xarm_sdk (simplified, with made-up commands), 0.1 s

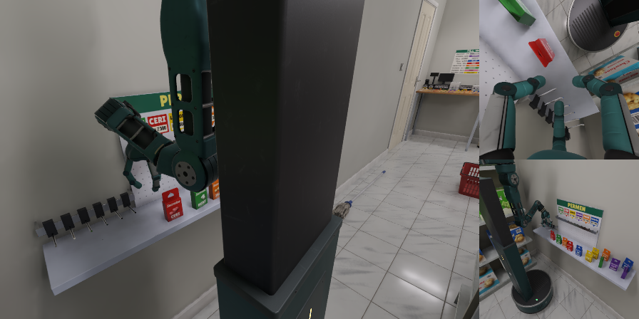R 368 -19 173, 4 -3 -100, -37 93 -4, 52, tips 0 -35 153, 29 17 152, -29 17 152. Base. Camera -264 277 508, 61 -70 -38, -76 -65 -3
arm.set_servo_cartesian([367.6, -18.9, 173.1, -177.6, 1.6, -158.4])
arm.set_gripper_position(297)
arm.move_thumb(0.0, -34.5, 152.7)
arm.move_index(29.4, 17.0, 152.5)
arm.move_middle(-29.4, 17.0, 152.5)
base.move(0.0, 0.0, 0.0)

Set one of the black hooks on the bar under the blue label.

arm.set_servo_cartesian([406.3, 5.8, 161.4, -173.9, 3.9, -157.3])
arm.set_gripper_position(299)
arm.move_index(30.0, 17.4, 153.1)
arm.move_middle(-29.9, 17.4, 153.1)
